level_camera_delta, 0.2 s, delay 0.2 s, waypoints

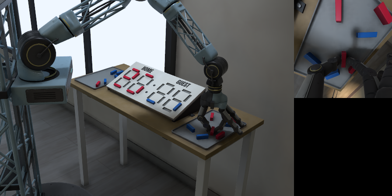R 298 790 1371, 3 100 -1, 96 -3 -29, 12, tips 0 -16 176, 30 124 157, 0 19 178, -30 121 161. Base. Camera 822, 0 43 90, 100 -1 0

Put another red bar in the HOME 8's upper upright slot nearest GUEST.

R494485507501500499488t500503498i500493506m500494498r500499500 B500500501
